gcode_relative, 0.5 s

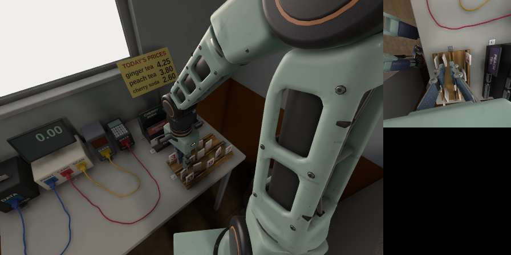R 338 128 103, 1 0 -100, 75 66 1, 16. Base. Head -5 48. Camera -2 128 665, 67 -6 -74, -9 -100 0

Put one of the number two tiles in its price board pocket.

G91 G1 X-5.6 Y0.8 Z-11.4
